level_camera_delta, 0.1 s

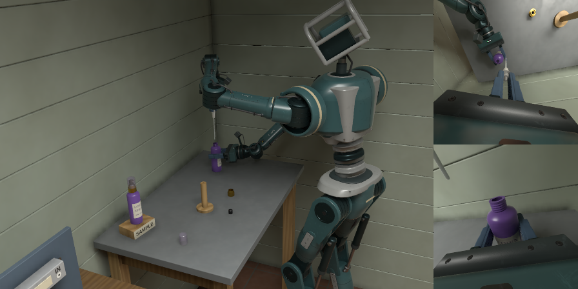R -57 813 1882, -97 12 23, 23 0 97, 47. L -41 574 1838, 0 100 -1, -76 -1 -65, 11. Base. Camera 900, -2 38 93, 100 5 0

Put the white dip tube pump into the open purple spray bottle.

R500500500500500500493 L504515532501500501497 B500500500
